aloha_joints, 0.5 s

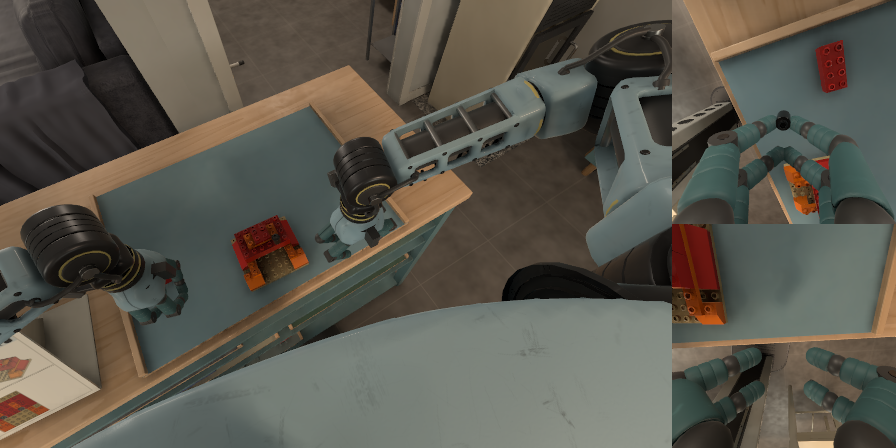R joints 85 47 -110 131 -109 74 -13, 320 -129 915, 0 0 -100, 17 -99 0, 38, tips 18 -27 112, 19 27 111, -19 27 111, -19 -27 112. L joints 36 63 -57 135 -118 94 60, 323 206 928, 0 1 -100, 100 -9 0, 9, tips 18 12 131, 19 -14 131, -19 -5 128, -19 5 128. Torso joints 766. Base. Head -19 63. Camera 113 -20 1446, 43 -15 -89, -33 -95 0
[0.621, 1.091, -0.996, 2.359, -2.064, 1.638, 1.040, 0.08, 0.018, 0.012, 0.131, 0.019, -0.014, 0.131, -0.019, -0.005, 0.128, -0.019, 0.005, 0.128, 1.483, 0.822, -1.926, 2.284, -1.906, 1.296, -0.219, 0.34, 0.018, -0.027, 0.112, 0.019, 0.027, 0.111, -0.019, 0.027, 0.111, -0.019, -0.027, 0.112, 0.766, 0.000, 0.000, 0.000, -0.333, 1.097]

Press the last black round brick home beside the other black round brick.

[0.827, 0.766, -1.165, 2.233, -2.075, 1.776, 0.347, 0.00, 0.018, -0.006, 0.122, 0.019, 0.016, 0.115, -0.019, 0.013, 0.118, -0.019, -0.012, 0.117, 1.483, 0.823, -1.926, 2.285, -1.907, 1.296, -0.218, 0.34, 0.019, -0.027, 0.112, 0.019, 0.028, 0.112, -0.019, 0.027, 0.112, -0.019, -0.027, 0.112, 0.766, 0.000, 0.000, 0.000, -0.332, 1.097]
